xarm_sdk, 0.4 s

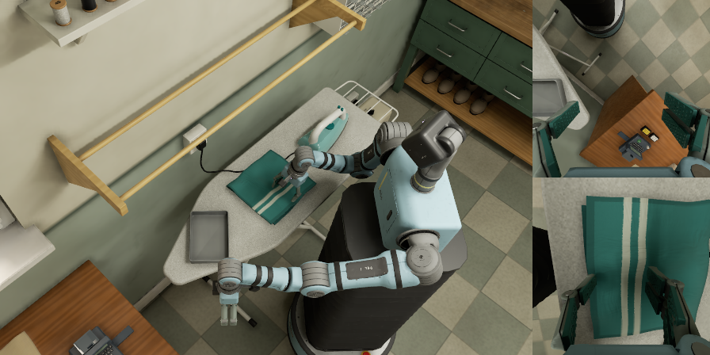R 334 -273 928, 18 -1 -98, 69 -71 13, 78. L 552 212 1078, 0 0 -100, 0 100 0, 120. Camera 568 733 2571, -8 -54 -84, -100 4 7
right.set_servo_cartesian([333.9, -273.2, 928.0, 172.3, -6.9, 45.1])
right.set_gripper_position(552)
left.set_servo_cartesian([551.9, 211.9, 1077.5, 180.0, 0.0, 180.0])
left.set_gripper_position(850)

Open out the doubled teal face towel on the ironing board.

right.set_servo_cartesian([332.8, -269.6, 912.8, 179.9, -2.5, 44.9])
left.set_servo_cartesian([552.1, 212.0, 1077.6, 180.0, 0.0, 180.0])
